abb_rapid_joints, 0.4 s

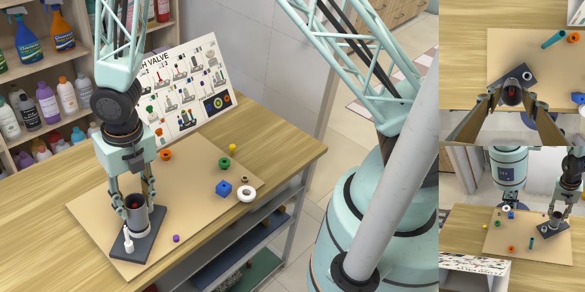R joints -38 40 128 0 12 -136, 499 371 138, 0 0 -100, -11 -99 0, 57. Torso joints 284. Camera -122 676 946, 53 -52 -67, -68 -74 3
MoveAbsJ [-38.3,40.4,127.6,0.3,11.9,-135.8], vmax, fine, tool0;
g_MoveTo 57.4;
Set_torso [283.8];

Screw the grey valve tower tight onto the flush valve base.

MoveAbsJ [-38.3,40.5,127.6,-0.1,11.7,-97.9], vmax, fine, tool0;
g_MoveTo 55.4;
